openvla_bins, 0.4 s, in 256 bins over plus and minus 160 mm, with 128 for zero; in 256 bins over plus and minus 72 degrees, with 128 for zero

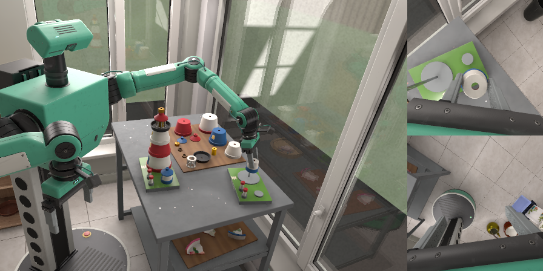R -328 191 783, -11 86 50, -36 43 -83, 110. L 217 117 1357, 19 92 35, -43 40 -81, 46. Base. Camera 945, 11 -86 -50

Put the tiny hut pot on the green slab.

128 128 128 128 128 128 255 142 162 147 132 102 113 92 128 128 128
